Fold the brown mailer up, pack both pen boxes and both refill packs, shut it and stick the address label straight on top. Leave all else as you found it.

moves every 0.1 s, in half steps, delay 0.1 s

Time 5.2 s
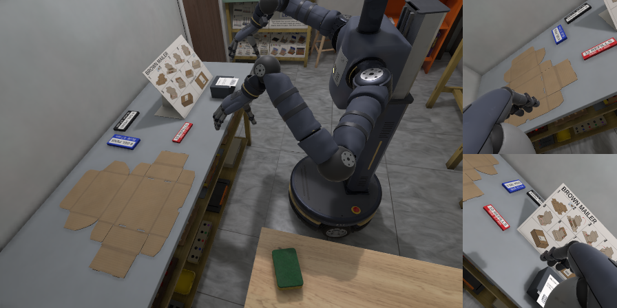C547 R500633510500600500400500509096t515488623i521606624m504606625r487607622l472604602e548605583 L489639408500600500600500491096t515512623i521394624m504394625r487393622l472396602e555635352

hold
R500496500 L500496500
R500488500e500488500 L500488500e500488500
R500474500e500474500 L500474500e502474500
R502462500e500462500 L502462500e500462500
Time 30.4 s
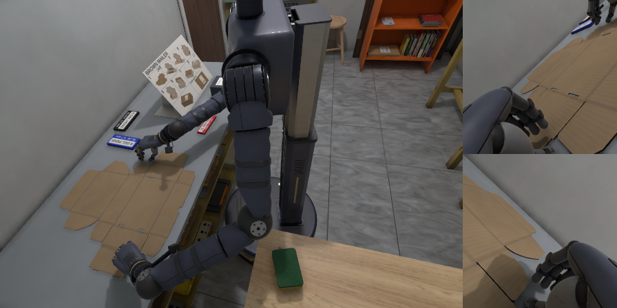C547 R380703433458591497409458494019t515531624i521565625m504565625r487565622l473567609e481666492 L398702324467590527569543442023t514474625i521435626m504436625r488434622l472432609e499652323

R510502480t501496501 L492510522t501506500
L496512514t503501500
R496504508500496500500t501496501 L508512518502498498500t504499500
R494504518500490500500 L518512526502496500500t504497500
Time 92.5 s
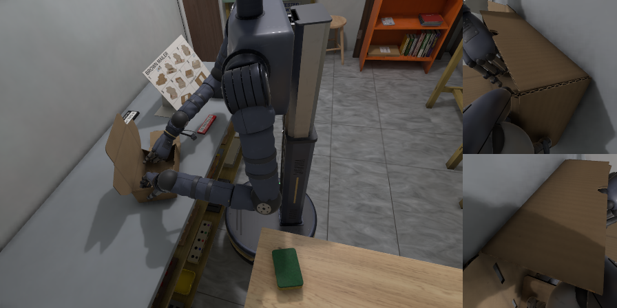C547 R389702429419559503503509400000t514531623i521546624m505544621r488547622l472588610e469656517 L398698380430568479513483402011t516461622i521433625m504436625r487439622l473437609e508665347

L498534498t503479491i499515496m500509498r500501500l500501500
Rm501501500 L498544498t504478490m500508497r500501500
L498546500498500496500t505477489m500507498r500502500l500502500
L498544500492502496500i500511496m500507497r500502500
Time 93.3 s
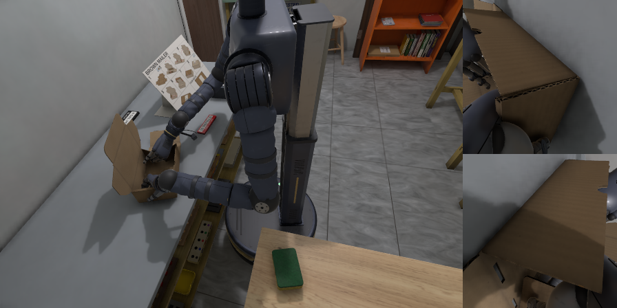C547 R390702430419558503503509400000t514530623i521546624m504543621r488547622l472588610e469656517 L398702380431568475512476404004t513461622i520440624m504442623r487442622l473440609e505665348

hold
R500514498
Rm500497498 L490546500
Rt498520493m500498499
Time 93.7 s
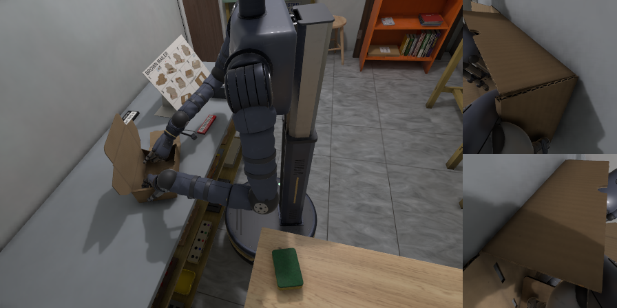C547 R390702430419558503503509400000t514530623i521546624m504544622r488547622l472588610e468656517 L397702380431568475511476404004t513461622i520441624m504443623r487442622l473440609e505665348

L492542500496494502500
L496528498506492502500e520506520
R500514498t500520493 L500516498514490504500e526504516
L500514500e522502512
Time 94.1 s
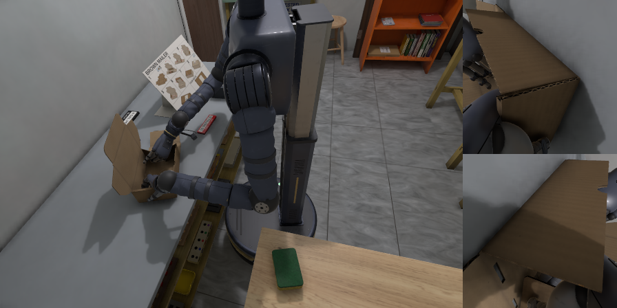C547 R389702430419559503503509400000t513530623i521546624m504543622r488547622l472588610e469656517 L398702380432569477513480403004t513461622i520441624m504442623r487442622l473440609e506665348

L498514500502496502500e510500508
L498514500500498502500e506500504
R500514498 L500514500i500512495m501507497r501504498
hold
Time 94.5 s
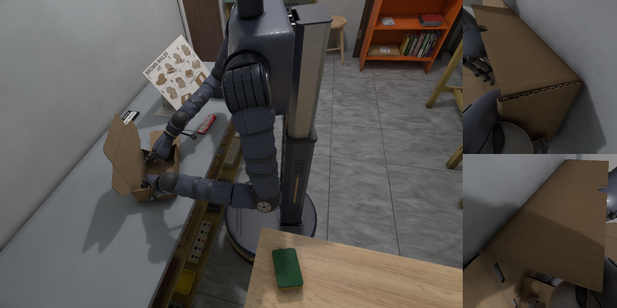C547 R389702430419559503503509400000t513530623i521546624m504543622r488547622l472588610e469656517 L398702380431569477516483403004t514460622i520441624m504442624r487442622l473440609e508666349

hold
L500524500498504502500t505474487
R502514500 L500534500498506500500t505476489i499511496
L498538500494506498500t504477489i500510496m500506498
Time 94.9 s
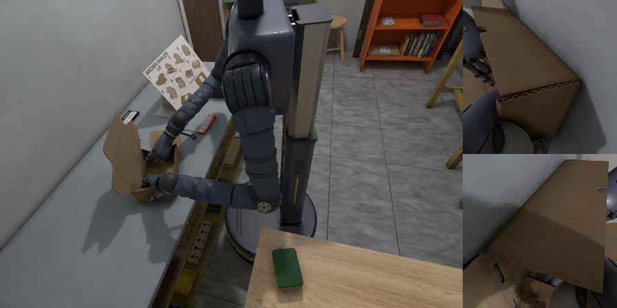C547 R389702430419558503503509400000t513530623i521546624m504543622r488547622l472588610e469656517 L397702380431568477515483403004t514461622i521441623m505442623r488443621l473440609e508665349

L496540500488504500500t505477490i500509497
L492542500486502500500t505478490m500505499
L492546500486502500500
L490546500488500500500
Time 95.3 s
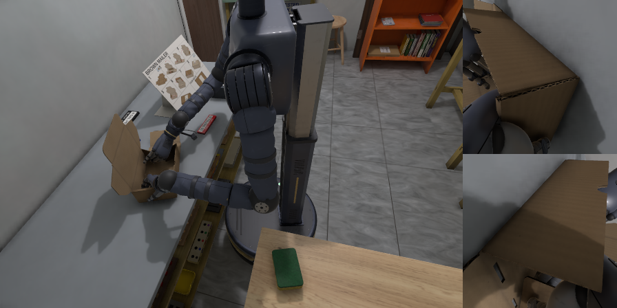C547 R390702430419558503503509400000t513530623i521546624m504543622r488547622l472588610e469656517 L397702380431568475512476404004t514461622i521440624m504442624r488444621l473440609e505665348

Lt504479491i500509497r500501500
R500514498
hold
Rt501520493 Lt504479491
L492542500496494502500
L496528500504490504500
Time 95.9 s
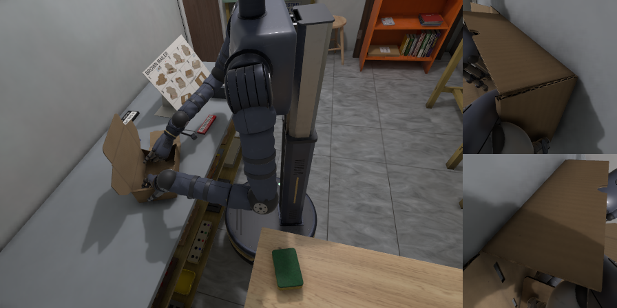C547 R389702430419558503503509400000t513530623i521546624m504543622r488547622l472588610e468656517 L397703380431568475510475404004t514461622i521440624m504443624r488445621l473440609e505665348

R500514496 L500514498514488504500
L500512500510490504500
hold
hold
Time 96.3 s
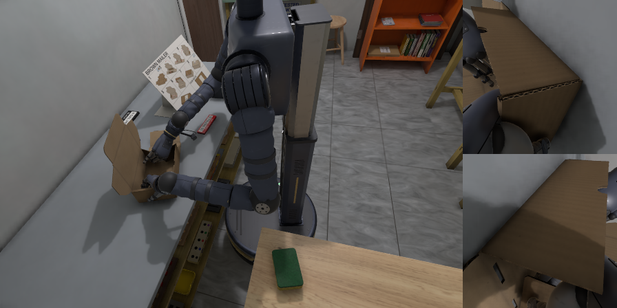C547 R389702429419558503503509400000t513530623i521546624m504543622r488547622l472588610e469656517 L398702380432569477516483403004t513461622i521441624m504442624r488443621l473440609e507666348

R498502500500500500500 B500500500
hold
hold
hold
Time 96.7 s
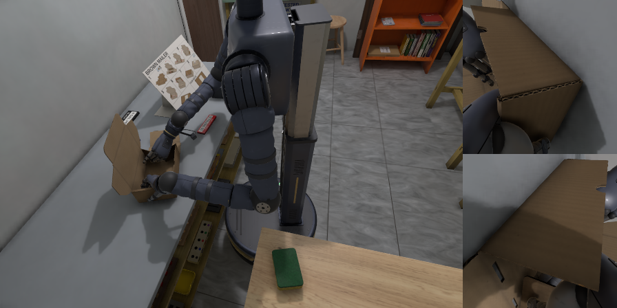C547 R389702430419559503503509400000t514531623i521546624m504543622r488547622l472588610e469656517 L398702380432569477516483403004t513461622i521441624m504442624r488443621l473440609e507665348

R498502500500500500500
Rt501519494m500499499
hold
hold
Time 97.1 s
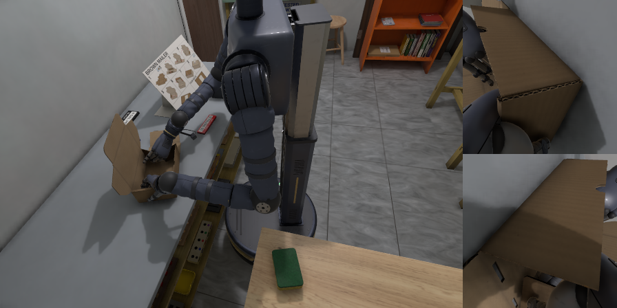C547 R389702430420559503502509400000t514531623i521546624m504543622r488547622l472588610e469656517 L398702380432569477516483403004t513461622i521441624m504442624r488443621l473440609e507665349

Rt500518495
Rt500509498i499494497m500499500
Rt500500499i500501500m500501500l500501500 Lt504480491r500503499
Rt500499500i500502500m500502500r500502500l500502499
Rt500497500i501502500m500503500r500503500l500503499
Rt500497500i500503500m500504500r500505500l500504499
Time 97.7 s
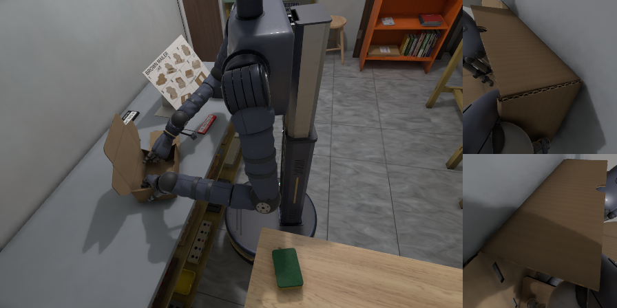C547 R389702430419559503503509400003t514529623i521548624m504545622r488548622l472589609e469656517 L398702380432569477516483403004t513461622i521441624m504442624r488443621l473440609e507665349

Rt500492500i500515501m500513501r500509500l500508497
Rt501487501i500519502m500517502r499519500l500508497
Rt501488501i500516501m500515502l501504498
Rt502491500i500509500m500513502r500511500
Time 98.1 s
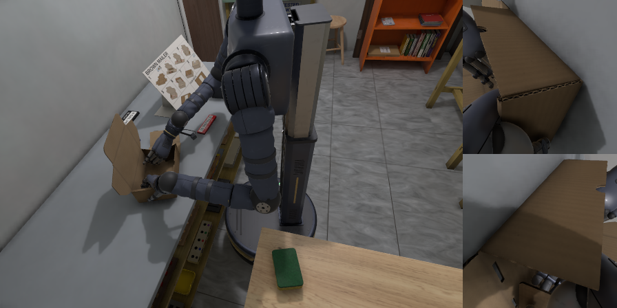C547 R389702430419559503503509400033t514516624i521566625m504562624r487565622l472597606e468656517 L398702380432569477516483403004t513461622i521441624m504442624r488443621l473440609e507665349

Rt502495500r501505500l501499501
Rt501498500i500502500l500499501
Rt501500501l500497501
R498502504500498502500t500502501l500495502
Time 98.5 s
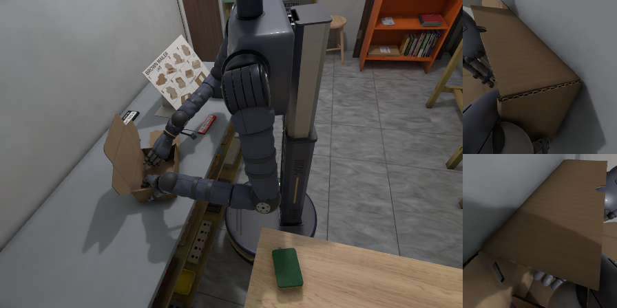C547 R389702430419559503503509400043t516512624i521570625m504570625r488570622l473593608e468656517 L398702380432569477516483403004t513461622i521441624m504442624r488443621l473440609e507665349

R500504512500492502500t500503500l499498501
R500502518502490502500t500504500l500496500
R500496522502490500500t500504500l500495500
R502482522498490494500l500493500
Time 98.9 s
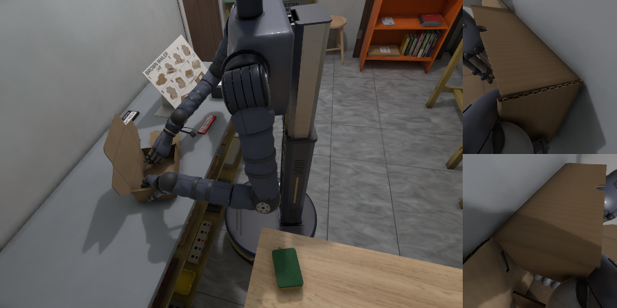C547 R389701433419559498509510401039t516515624i521570625m504570625r488570622l473586609e466652523 L398702380432569477516483403004t513461622i521441624m504442624r488443621l473440609e508665349

R502466522494494484500t499503500
R508450518491504472500t499503500l500494500 L498514498500500502500
R516438510487514462500t499504500l500493500 L498514494
R524438504487524458500t500505500l500492500 L496514486498502502500
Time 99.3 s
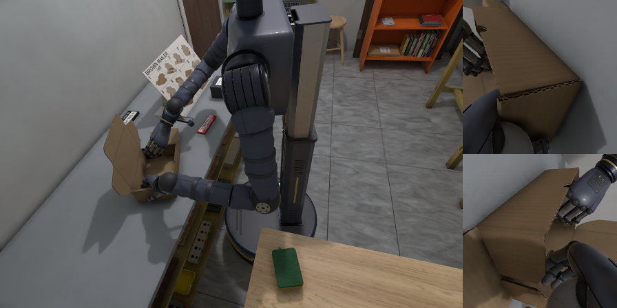C547 R392691437432573495508501400036t515519625i521570625m504570625r488570622l472578609e459642531 L398702380432569477515483403004t513461622i521441624m504442624r488443621l473440609e507665348

R530442501487536460500t500505500l500494500 L492514480498504502500
R532450507485542466500 L490514474500506502500
R532458519483542472500 L493514472500506502500
R525478548476534484500 L494514476500506502500
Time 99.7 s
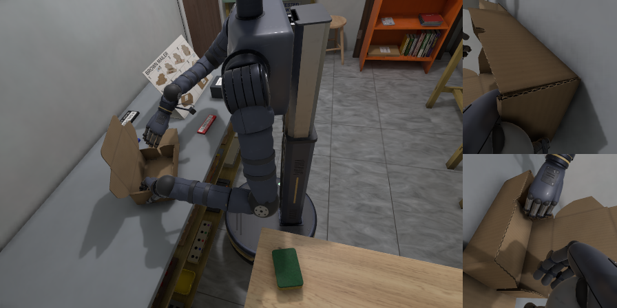C547 R399681438451587502482492402031t515523625i521570625m504570625r488570622l472573609e461643531 L396702377431569479512483402005t514461622i521440624m504442624r488444621l473440609e506664344

R514504582468524501500 L494514484500506502500
R508522604466518515500 L496514488
R508528608466516521500
R506530604466514523500
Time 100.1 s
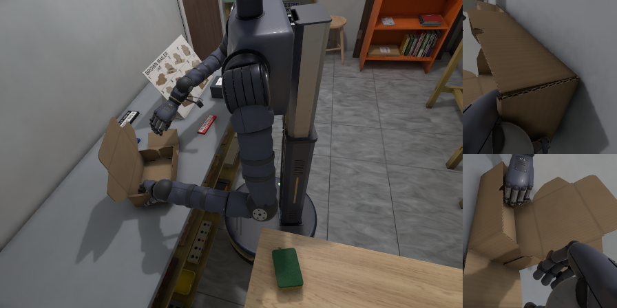C547 R403682459446584488465465413031t515524625i521570625m504570625r488570622l472573609e485639548 L396702374430569481510483402005t514461622i521440624m504442624r488444621l473440609e505663340

R506530602466514523500
R505546578466516523500
R505572542468518523500
R504574502476516518500
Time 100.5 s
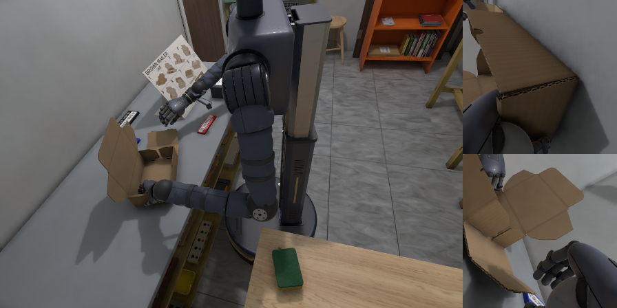C547 R404692475431568474464438430031t515524625i521570625m504570625r488570622l472573609e504642547 L396702374430569481510483402005t514461622i521440624m504442624r488444621l473440609e505663340

R503554472488510510500
R501536456496504504500
R501526454
R499516466 Lt503481492m500506497
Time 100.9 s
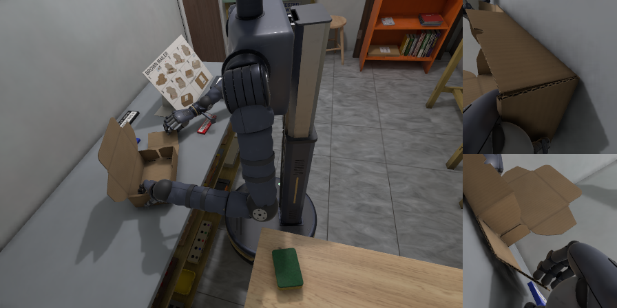C547 R405700469427563473464432436031t515524625i521570625m504570625r488570622l472573609e507651538 L396702374430569481510483402005t514461622i521440624m504442624r488444621l473440609e505663340

R498508484
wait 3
Rt501499500
R496502498
R496504498t501498500
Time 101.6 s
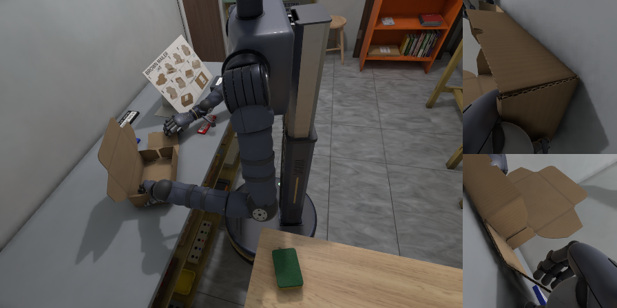C547 R405701466427563473464432436030t515525624i521570625m504570625r488570622l472573609e507653535 L396702374430569481510483402005t514461622i521440624m504442624r488444621l473440609e505663340

hold
hold
R494502498t501498500r500499500l500499500
R478500500502492498500t500503500i500496500m500496500r500495500l500495500
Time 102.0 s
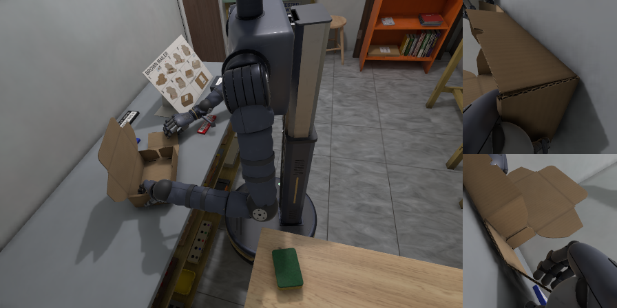C547 R404701466427563473464432436029t515525624i521570625m504570625r488570622l472572609e506653535 L396702374430569481510483402005t514461622i521440624m504442624r488444621l473440609e505663340

R462498501504486498500
R468496503504490498500i500496500m500496500r500495500l500495500
R488498500t500503500i500496500m500496500r500495500l500495500
Rt500503500i500496500m500496500r500495500l500495500
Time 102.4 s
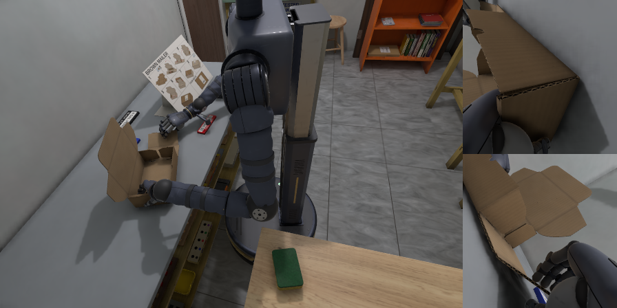C547 R399701466430565470468434432022t515528624i521565625m504565625r488564622l472566609e497650539 L396702374431569480510483402005t514461622i521440624m504442624r488444621l473440609e505663340

Rt500503500i500496500m500496500r500495500l500495500
Rt500503500i500496500m500496500r500495500l500495500
Rt500503500i500495500m500496500r500495500l501495500 Lt502481492i499510496
Rt500504500i500495500m500496500r500495500l501494500
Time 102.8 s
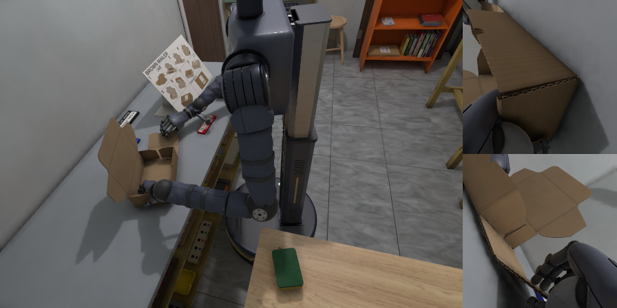C547 R400701466430565470468434432014t515531624i521561625m504560625r488558622l472560609e498650539 L395702374431569480510483402005t514461622i521440624m504442624r488444621l473440609e505663341

Rt500504500i500497500m500495500r500495500l500495500
Rt500499500i500501500m500498500r500495500l500495500
R498498498502498498500t500506498i500495498m500499499r500498499l500499500
R494480490510494494500t501515495i500491497m500497498
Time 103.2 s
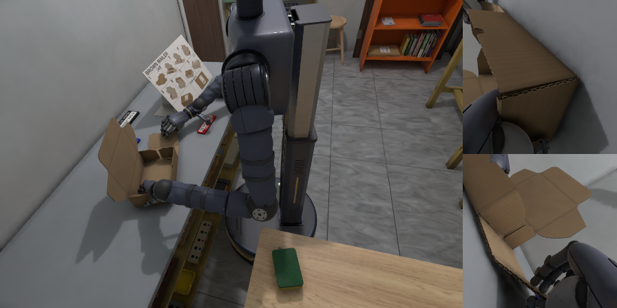C547 R400700466430565470468434432011t515532624i521559625m504558625r488554622l472554609e497650539 L396702374431569480511483402005t513461622i520440624m504442624r488444621l473440609e505663341

R492458482520488488500t502521493i499489496m500496498
R492450476524484486500t501516494i499492497m500496498r500496498l500501500
R493450472524484486500m500495498r501494497
R493452468524486484500t501513495i500496499
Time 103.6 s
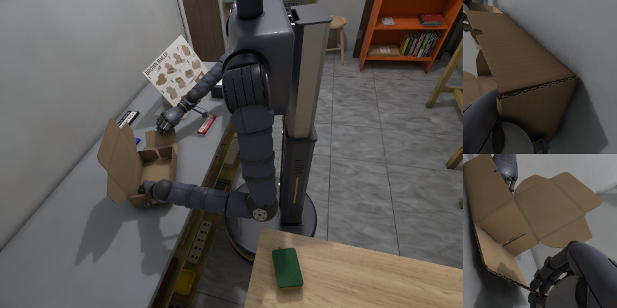C547 R399692462437573474471446421001t515538623i520553623m504556624r487556622l472555609e490643545 L396702374431569480511483402005t513461622i520440624m504442624r488444621l473440609e505663340

R495456464524486484500t502515495i500498500m500498499l500499500
R495460458526484486500i500500501r501496498
R495464454526484486500t502517494i500497499m500501500r500497499
R495466450524486486500m500499500r500499500 Lt502480492m500504499r500500499
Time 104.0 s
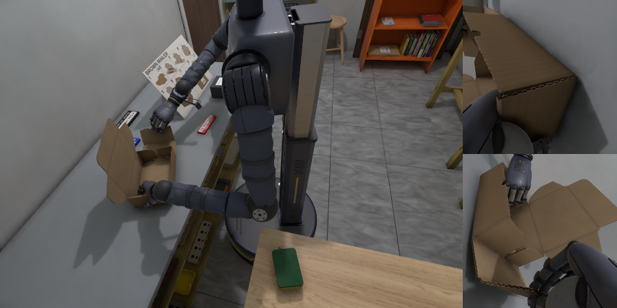C547 R398682454447583484478468408002t514535624i520550623m504554623r488557621l472554609e468627549 L395702373431569480510483402005t514462622i520441624m504443624r488445621l473440609e505663340

R497470446524486488500r500499500e421468470
R497476442526484488500i500499499r500497499e423476461
R495480442526486490500r500495498e425478453 Li500509497
R495486448524488492500 Lt501480491
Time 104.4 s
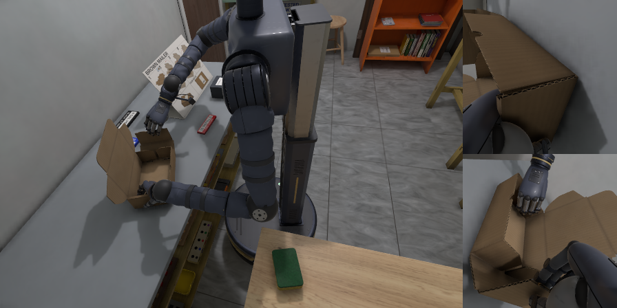C547 R399677444454589496486488402001t513536624i520548622m504554624r487560622l472554609e451621542 L395702373431569480511482402005t513462623i520441623m504443624r488445620l473440609e504663340

R495492452520488492500
R495496454518490494500t505517494r501495498
R495498456518492494500i500499500
R495498470510494496500 Li500508497
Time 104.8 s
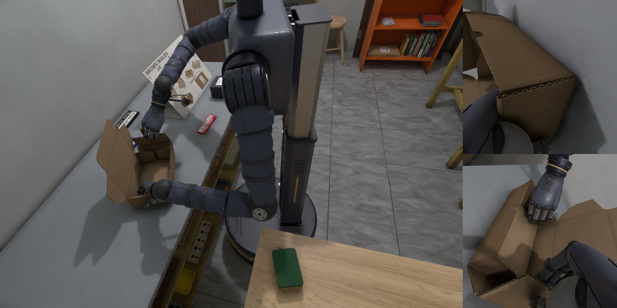C547 R399676437457590505494502400001t513536623i520549622m504554624r488560622l472554609e443618534 L395702373431570479512482402005t513463623i520442624m504443624r488445620l473440609e504663341

R494500486
hold
hold
Li500507497
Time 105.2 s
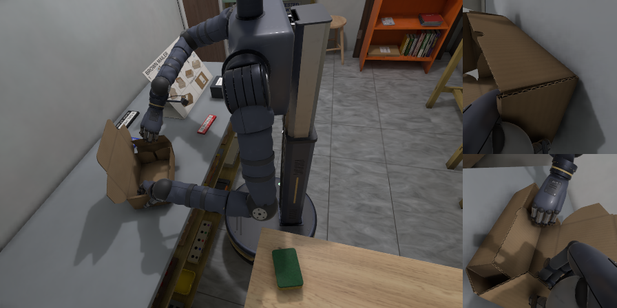C547 R399675435458591507496506400001t514536623i521549623m504555624r488560622l472554609e439617531 L395702373432570478512482402005t513463623i520442623m504444624r488445620l473440609e504663341

Rt504516494
R498502498500500500500 Lt501479491
hold
hold
R496502496i500498499
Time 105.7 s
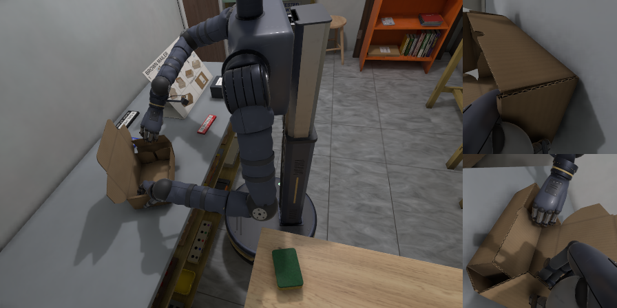C547 R399675435458590507496506400000t514537623i521550623m504555624r488560622l472554609e439617531 L395702373432570478512482402005t513463623i520442623m504444624r488445620l473440609e505663341

R498502498500500500500
Rt504515495
Rt504517494i499496498m501495498l500499500
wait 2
Rt502508497i500498499m500498499r500498499
Rt500501500i501500500m499500500r500501500l500501500
Rt500499500i501502500m499502500r500502500l500502500
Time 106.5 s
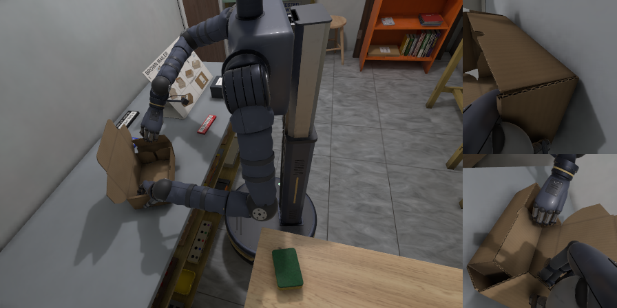C547 R399675435457590507496507400000t514537623i520550623m505554624r488559622l472553609e439617531 L395702373432570478512482402005t513463623i520442623m504443624r488445620l473440609e504663341

Rt500498500i500503500m500504500r500503500l500504500
Rt500497499i500504500m500505500r500504500l500505500
Rt501492500i500510502m500509501r500507500l500510500 Lt501479491
Rt502488500i500515502m500511501r500508500l500513500
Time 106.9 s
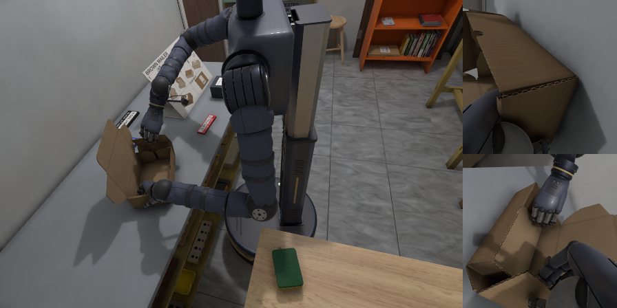C547 R399675435458590507496506400009t513532623i521553623m504559624r488564622l472558609e439617531 L395702373431570479512482402005t513462622i520441623m504443624r488445620l473440609e504663341

Rt502489501i500513502m500509501
Rt502492500i500508501l500508500
Rt501496500i500504500m500502500
R494504512492504500500t501499500i500502500
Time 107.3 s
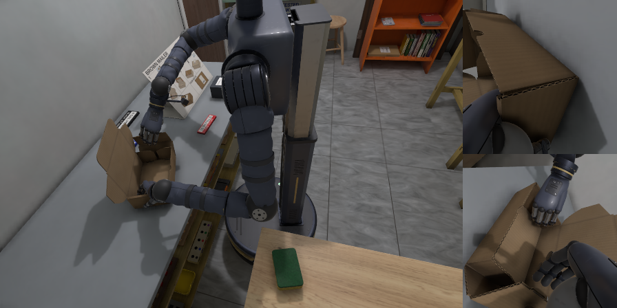C547 R399675435458590507496506400035t515518624i521568625m504569625r488571622l472571609e439617531 L395702373431570480511482402005t513462622i520441623m504443624r488445620l473440609e504663341

R483508534480508502500t500501500
R479512552474508504500t500503500
R479514558472508505500t500504500
R481508560468518497500t500505500
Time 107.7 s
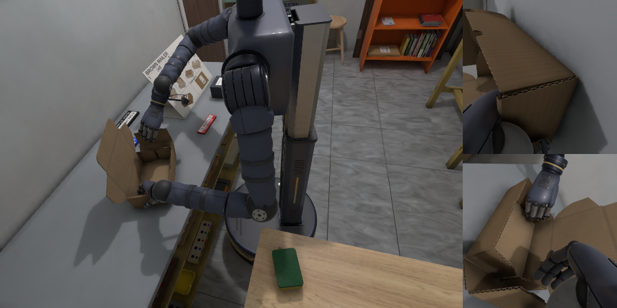C547 R396677442456590496491491401036t516518624i521569625m504570625r488571622l472572609e449619541 L395702373431570480511483402005t513462622i520441623m504443624r488445620l473440609e504663340

R481500562466536481500
R483492562465548467500t499502500
R485488560465552459500
R485492556463554459500t499501500
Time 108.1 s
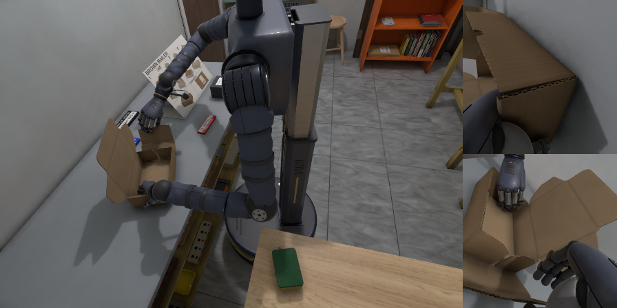C547 R393677454465592485466473410032t516522624i521569625m504570625r488571622l472572609e458619548 L395702373431570480511483402005t513462622i520441623m504443624r488445620l473440609e504663340

R487504552461556463500
R487520548457556471500
R483540540454558483500e570562497
R483554534454558491500e580588478
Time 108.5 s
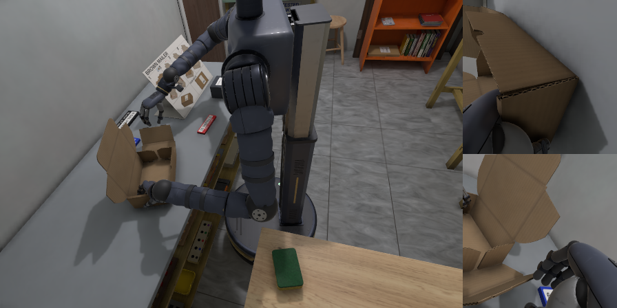C547 R391677465481592467426464443031t515523624i521569625m504570625r488571622l472572609e469623553 L395702373431570480511483402005t513462622i520441623m504443624r488445620l473440609e504663340

R485558530454558493500e595608456
R490564522452554495500e603622426
R494576504452544501500
R502580478460530505500
